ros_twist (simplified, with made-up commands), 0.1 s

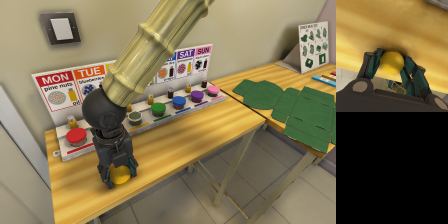R 666 174 878, 0 0 -100, -25 -97 0, 57. Base. Camera 389 300 1328, 51 -60 -62, -73 -68 5

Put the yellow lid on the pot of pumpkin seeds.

twist: {linear: {x: 0.027, y: -0.033, z: 0.060}, angular: {x: 0.00, y: 0.00, z: 0.00}}
gripper: {position: 0.055}
cmd_vel: {linear: {x: 0.000, y: 0.000}, angular: {z: 0.00}}
